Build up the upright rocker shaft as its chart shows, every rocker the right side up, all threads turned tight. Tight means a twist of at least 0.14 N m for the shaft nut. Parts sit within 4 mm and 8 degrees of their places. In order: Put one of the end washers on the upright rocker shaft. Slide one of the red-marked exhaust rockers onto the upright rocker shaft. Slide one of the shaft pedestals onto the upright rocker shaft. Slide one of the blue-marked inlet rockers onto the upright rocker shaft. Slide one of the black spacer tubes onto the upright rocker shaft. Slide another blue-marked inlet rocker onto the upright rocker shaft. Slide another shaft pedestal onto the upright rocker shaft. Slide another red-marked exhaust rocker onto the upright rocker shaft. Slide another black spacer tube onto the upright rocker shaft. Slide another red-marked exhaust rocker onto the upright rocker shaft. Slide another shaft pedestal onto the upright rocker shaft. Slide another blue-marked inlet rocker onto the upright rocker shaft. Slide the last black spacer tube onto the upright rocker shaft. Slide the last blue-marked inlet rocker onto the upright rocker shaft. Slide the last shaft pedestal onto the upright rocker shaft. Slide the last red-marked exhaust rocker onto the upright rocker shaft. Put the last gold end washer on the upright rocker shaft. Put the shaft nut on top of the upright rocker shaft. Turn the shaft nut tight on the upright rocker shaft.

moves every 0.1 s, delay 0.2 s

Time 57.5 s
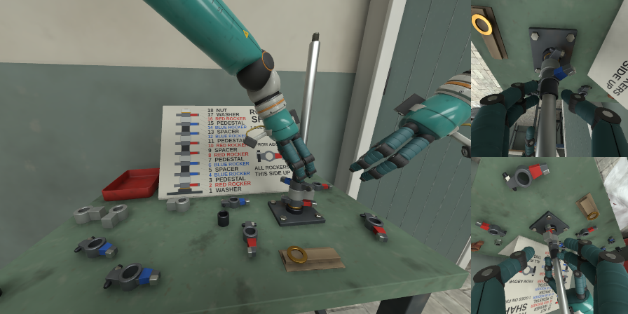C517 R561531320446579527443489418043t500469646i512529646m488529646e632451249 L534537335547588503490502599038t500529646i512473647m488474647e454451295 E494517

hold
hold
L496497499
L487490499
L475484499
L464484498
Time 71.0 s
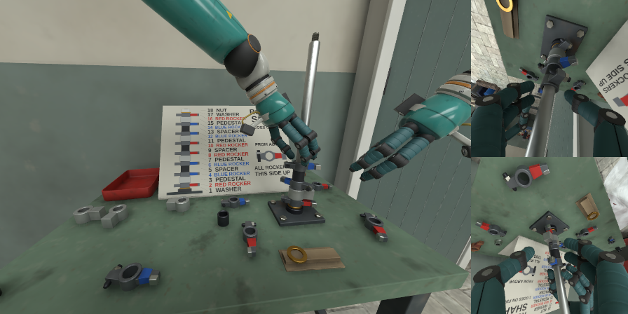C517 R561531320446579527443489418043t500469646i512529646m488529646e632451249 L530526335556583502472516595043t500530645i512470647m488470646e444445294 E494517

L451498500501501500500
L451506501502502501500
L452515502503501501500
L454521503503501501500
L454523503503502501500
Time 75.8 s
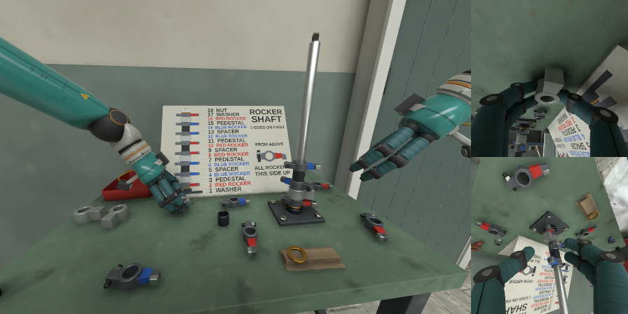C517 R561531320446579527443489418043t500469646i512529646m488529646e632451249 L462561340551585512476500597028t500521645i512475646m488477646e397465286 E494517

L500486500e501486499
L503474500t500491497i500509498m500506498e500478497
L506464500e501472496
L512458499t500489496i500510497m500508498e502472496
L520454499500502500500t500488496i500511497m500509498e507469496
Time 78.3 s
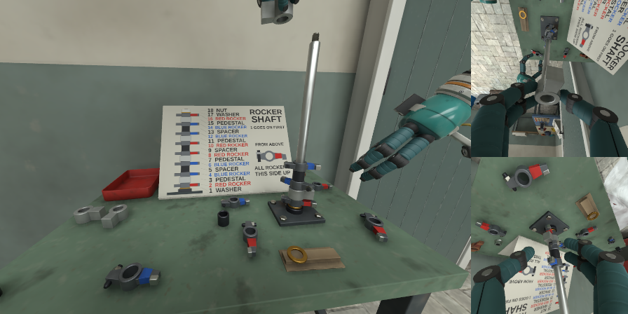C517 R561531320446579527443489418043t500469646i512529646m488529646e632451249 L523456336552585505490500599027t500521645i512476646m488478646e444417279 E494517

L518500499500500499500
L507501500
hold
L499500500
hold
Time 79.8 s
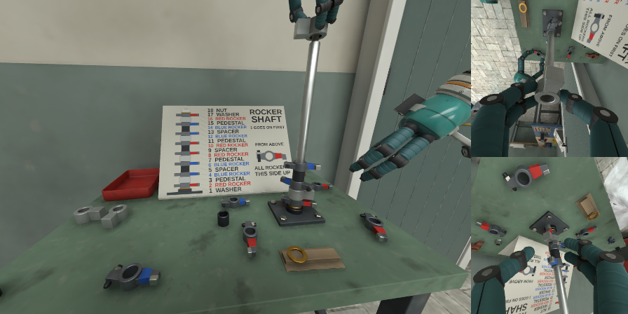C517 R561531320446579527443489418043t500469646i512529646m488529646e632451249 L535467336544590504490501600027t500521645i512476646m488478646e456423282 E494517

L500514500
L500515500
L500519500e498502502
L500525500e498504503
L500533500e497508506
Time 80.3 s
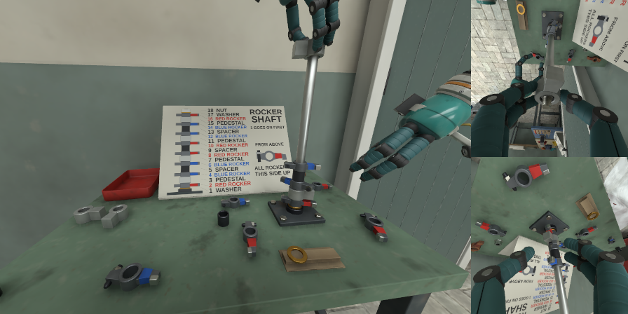C517 R561531320446579527443489418043t500469646i512529646m488529646e632451249 L535475336544590504490501599027t500521645i512476646m488478646e454424283 E494517

L500542500e496513509
L500548500e497516510
L500551500e500518510
L500550500
L500549500
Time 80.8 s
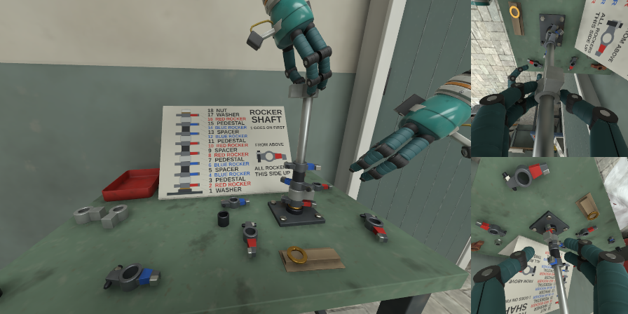C517 R561531320446579527443489418043t500469646i512529646m488529646e632451249 L535495336544590503490501599027t500521645i512476646m488478646e453430287 E494517

L500545499
L500538500t500491497i500509497m500506498
L500528500
L500518499
L500510499t500491497i500509498m500506499
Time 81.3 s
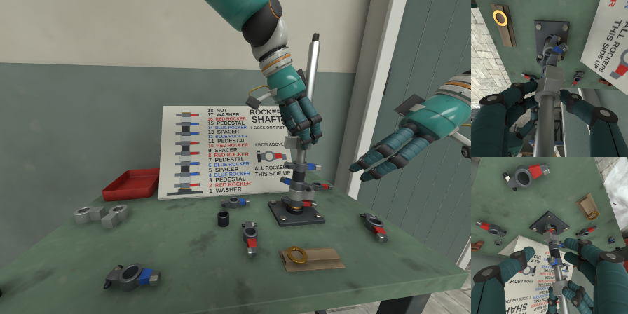C517 R561531320446579527443489418043t500469646i512529646m488529646e632451249 L535522336544590503490501599028t500521645i512475646m488478646e455442292 E494517

L500504500
hold
hold
hold
R502499499500503499500t500502500i500499500m500499500 Lt500496499i500505499m500503499
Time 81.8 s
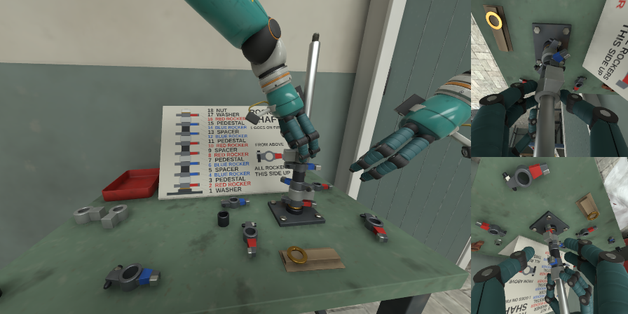C517 R561531320446579527443489418043t500469646i512529646m488529646e632451249 L535526336544590504490501599028t500521645i512475646m488478646e455444293 E494517

R503499499500508499500t500506499i500496500m500496500 Lt500499500i500501500m500501500
R505498498500512500500t500502500i500499500m500499500 Lt500501500i500498500m500498500
R506498497499514501500 L499498500t500502500i500497500m500497500
R506497497499515501500t500498500 L491492499t500503500i500496500m500496500
R506497497500516500500 L480486499t500506500i500495500m500495500
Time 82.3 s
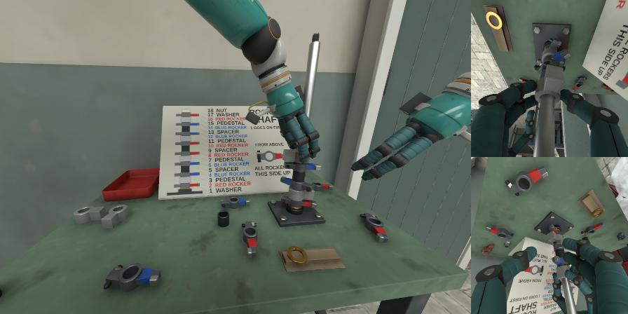C517 R563530319451580535431489429038t500472645i512527646m488528646e634453245 L534525336544590504490501599032t500524645i512473647m488476646e455444292 E494517

R506497497500517500500t500499500 L467484499t500506500i500498500
R507497498499518500500 L459484497
R507498498499518500500 L457485497i500501500
R506501498500518500500 L460486498
R506506498500517501500 L467489498
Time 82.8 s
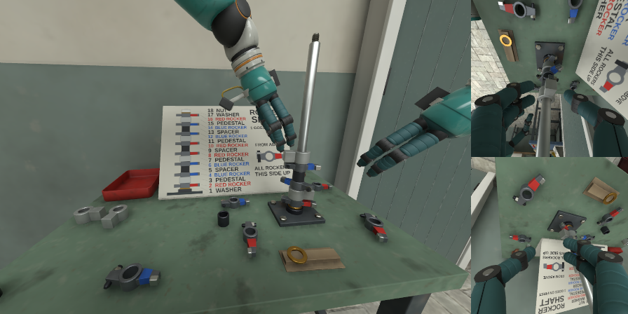C517 R567529318465580548412489454040t500471645i512528646m488528646e636456239 L517517334544590504490501599043t500530646i512470647m488471646e438435290 E494517

R507511498499517501500 L476492498e481493494
R507516498499518500500 L488496499e492496497
R507520498499518500500 Le499498499
R507524498500517501500
R506527498500517501500
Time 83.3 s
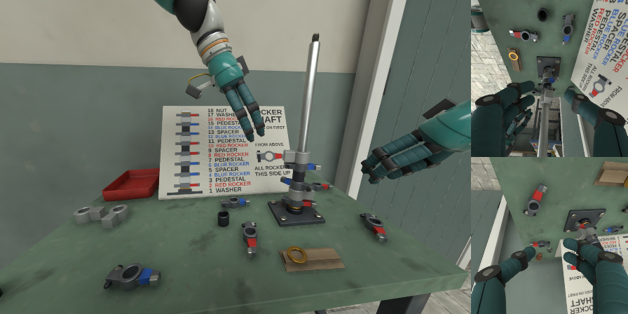C517 R571536317482581556402488486040t500471645i512528646m488528646e635454244 L506514334544590504490501599043t500530646i512470647m488471646e429431288 E494517

R505526498500516500500
R505523499500514500500
R504518499499511501500
R503513500500508501500 L500500500
R502507500
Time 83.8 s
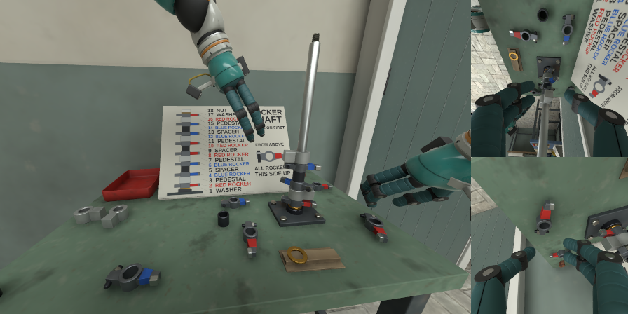C517 R575549316497581559402487512040t500471645i512528646m488528646e626450259 L506514334544590504490501599043t500530646i512470647m488471646e429431287 E494517

hold
hold
R499508504
R499516507499501500500
R499519507
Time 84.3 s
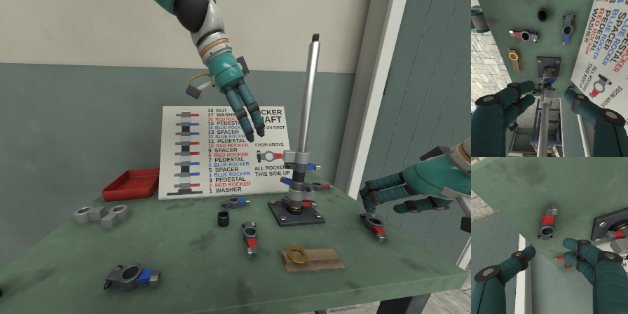C516 R575552317499581559402487516040t500471645i512528646m488528646e623450264 L506514334544590504490501599043t500530646i512470647m488471646e429431288 E494517

R500517504
R500514502
R500511501
R500506500
hold
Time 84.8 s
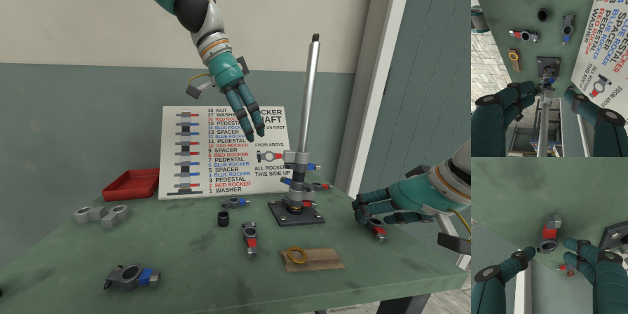C517 R575561319499581558402487517040t500471645i512528646m488528646e618453271 L506514334544590504490501599043t500530646i512470647m488471646e429431288 E494517

hold
R500500500t500508500i500494502
Ri500488498
Rt500507500i500487497
Ri500487496
Rt500503500i500488496
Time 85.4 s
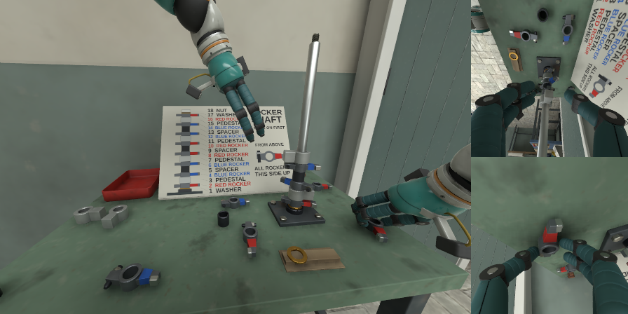C517 R575561319499581558402487517029t500477646i512519646m488528646e618453272 L506514334544590504490501599043t500530646i512470647m488471646e429431288 E494517

Rt500506499i500487495
Rt500508499i500486495
Rt500511497i500486494
Rt500513496
Rt500515495
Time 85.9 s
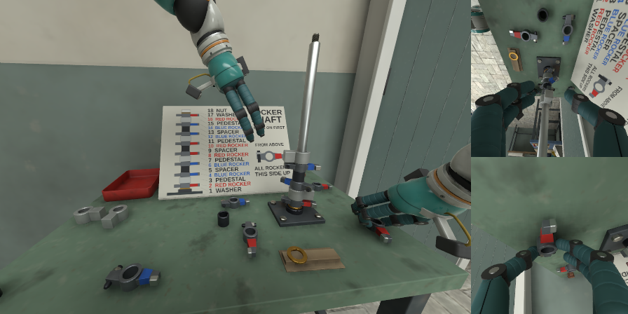C517 R575561319500581558402487517028t500477647i512516645m488528646e618453272 L506514334544590504490501599043t500530646i512470647m488471646e429431288 E494517

hold
hold
R500491500
R500480500
R500470501
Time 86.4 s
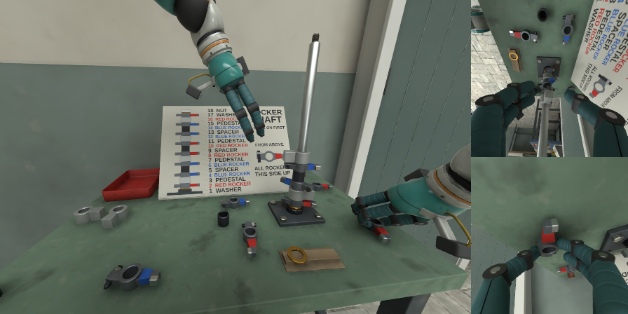C517 R575560319500581558402487517027t500479646i512518645m488528646e618453271 L506514334544590503490501599043t500530646i512470647m488471646e429431287 E494517

R499462500500499500500
R497454501501498500500
R495450502501497500500
R495450501500496500500
R495449501500495500500
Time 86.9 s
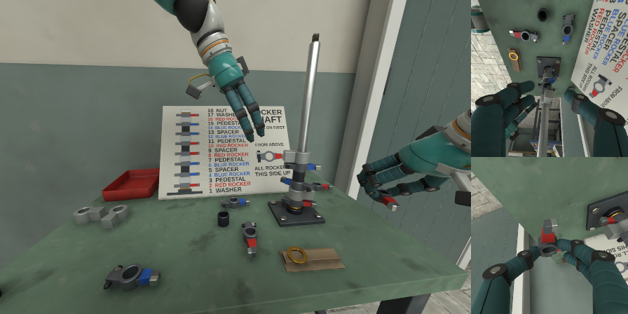C517 R574538320498581559402487514027t500479646i512518645m488528646e629449254 L506514334544590503490501599043t500530646i512470647m488471646e429431288 E494517

R495449501500495500500
R494449502499495500500
R494449502499495500500
R494449502500494500500
R493449503500492500500
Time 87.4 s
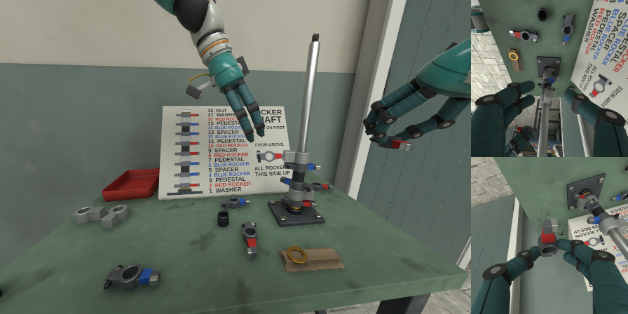C517 R571510321492581558401487505027t500479646i512518645m488528646e636456242 L506514334544590503490501599043t500530646i512470647m488471646e429431288 E494517

R491449504500490500500
R489451505500487499500
R488453505500484499500
R487455505501483500500
R486458506501483500500
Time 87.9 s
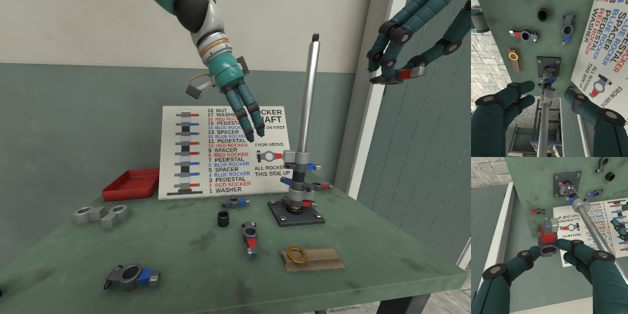C517 R565482323480581555402487482027t500479646i512518645m488528646e634452245 L506514334544590503490501599043t500530646i512470647m488471646e429431288 E494517

R484460507500482500500
R481462508500482500500
R473467510500483500500
R466473513500484500500e475471518
R463483514500486500500
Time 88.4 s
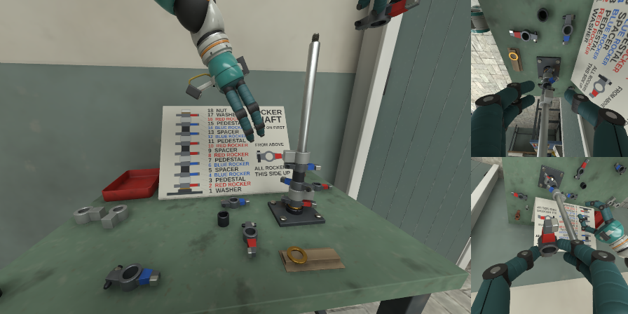C517 R554461327462581545414487451027t500479646i512518645m488528646e626438250 L506514334544590504490501599043t500530646i512470647m488471646e429431288 E494517

R464492514501489500500
R470497511501493500500
R479500507500496500500
R489500504
hold
